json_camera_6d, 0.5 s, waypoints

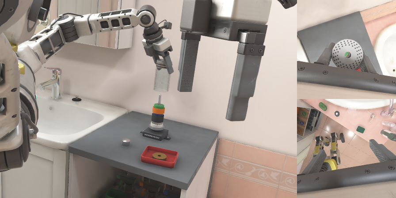R 76 -6 380, -11 96 27, 36 29 -89, 110. L 61 -115 1110, 32 79 52, 55 29 -78, 58. Base. Camera 453, 11 -96 -27
{"right": {"position": [0.076, -0.006, 0.380], "rotation": [0.927, -0.004, 0.376, 0.361, 0.290, -0.886], "gripper": 0.110}, "left": {"position": [0.061, -0.115, 1.110], "rotation": [0.768, -0.540, 0.345, 0.554, 0.288, -0.781], "gripper": 0.058}, "base": [0.000, 0.000, 0.000]}

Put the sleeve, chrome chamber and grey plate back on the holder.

{"right": {"position": [0.076, -0.006, 0.381], "rotation": [0.927, -0.004, 0.376, 0.361, 0.290, -0.886], "gripper": 0.110}, "left": {"position": [0.051, -0.032, 1.127], "rotation": [0.771, -0.534, 0.347, 0.548, 0.279, -0.789], "gripper": 0.053}, "base": [0.000, 0.000, 0.000]}
